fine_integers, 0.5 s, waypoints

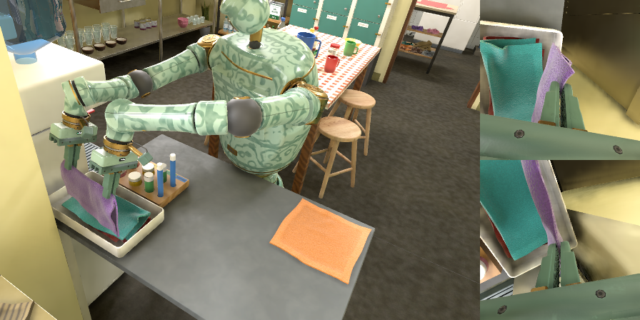R 702 -66 179, 29 8 -95, 93 22 30, 4. L 662 104 182, 30 8 -95, 92 23 31, 4. Base. Camera 887 810 816, -56 -59 -58, -77 63 11
70222,-6629,17921,18291,23080,3679,434,66241,10359,18195,17978,23093,3789,423,0,0,0

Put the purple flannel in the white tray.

73393,-6061,15645,16542,23670,4804,0,67613,10381,15947,16406,23632,4788,0,-3,-8,-1
